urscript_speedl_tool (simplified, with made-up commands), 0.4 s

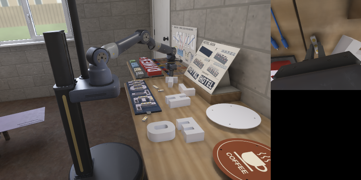R 276 522 1508, 0 100 -1, 32 -1 -95, 15. Base. Camera 540, -3 38 92, 100 7 0

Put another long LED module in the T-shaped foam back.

speedl(in_tool([-0.027, 0.009, -0.062, 0.00, 0.00, 0.13]), a=5)
rq_move(237)
set_base([0.000, 0.000, 0.000])
